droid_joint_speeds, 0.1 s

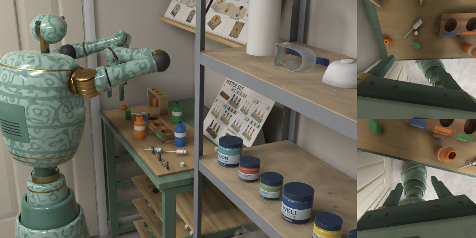R joints 117 46 -95 135 -108 105 -117, 336 -160 205, 0 0 -100, -15 -99 0, 74. L joints 100 -8 -73 56 131 -132 62, 527 -65 233, 1 0 -100, -76 -64 0, 110. Torso joints 319. Base. Camera -1301 -1531 873, 80 49 -35, 53 -85 0

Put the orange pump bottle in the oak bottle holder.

[-0.03, 0.82, -0.26, 0.08, -0.27, 0.04, -0.06, 0.33, 0.00, 0.00, 0.00, 0.00, 0.00, 0.00, 0.00, 0.00, 0.000, 0.000, 0.000, 0.00]
